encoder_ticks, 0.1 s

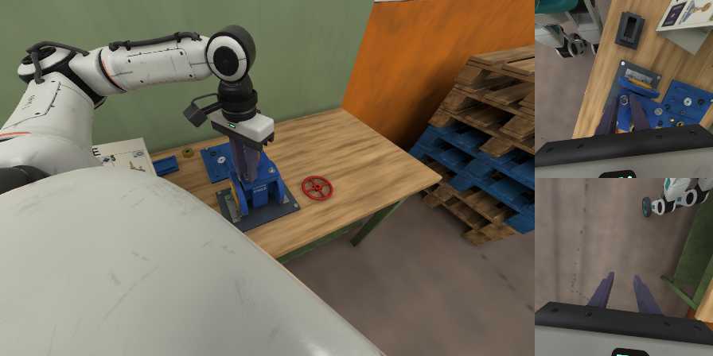R joints -8 125 1 72 125 -92 9, 382 -588 1128, 0 0 -100, 40 92 0, 45. L joints 99 73 -86 130 100 -98 61, 334 291 994, 0 0 -100, -6 100 0, 26. Torso joints 364. Base. Head 40 49. Camera 130 50 1330, 50 43 -75, 64 -76 0
1953,3468,2054,2863,3475,996,2149,45,3173,2874,1073,3523,3190,931,2745,26,364,0,0,2048,2505,2602

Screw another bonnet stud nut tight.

1952,3469,2055,2860,3476,994,2148,45,3208,2874,1038,3522,3196,939,3005,26,363,0,0,2048,2504,2602
